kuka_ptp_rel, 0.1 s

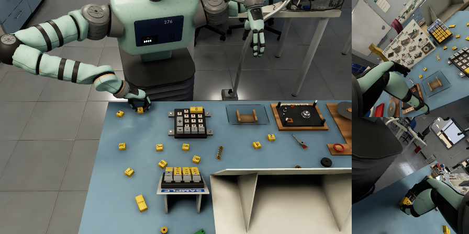R joints 87 82 -88 140 99 -37 -8, 343 -125 820, 0 4 -100, 2 100 4, 17, tips 13 24 104, 18 53 105, 3 52 105. L joints 81 101 -23 139 132 -109 101, 394 253 1065, 0 0 -100, -100 0 0, 81, tips 13 10 103, 18 -89 104, 3 -90 105. Torso joints 151. Base. Camera 1119 -174 1575, -67 16 -72, 24 97 0

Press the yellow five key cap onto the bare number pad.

R: PTP_REL {A1 1.63, A2 0.36, A3 0.84, A4 0.29, A5 2.57, A6 -0.97, A7 0.87}
R: GRIP(2.2)
